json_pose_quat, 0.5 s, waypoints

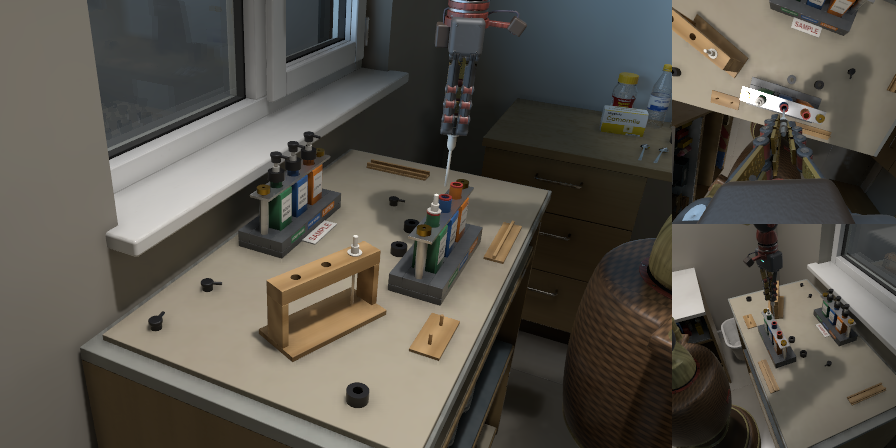R 417 211 300, 0 -1 -100, 67 -74 0, 11. Base. Camera -242 1075 655, 66 -59 -47, -66 -75 3
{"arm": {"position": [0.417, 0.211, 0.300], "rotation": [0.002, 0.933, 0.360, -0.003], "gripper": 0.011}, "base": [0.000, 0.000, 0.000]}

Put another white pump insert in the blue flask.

{"arm": {"position": [0.418, 0.210, 0.245], "rotation": [0.000, 0.933, 0.360, -0.014], "gripper": 0.007}}
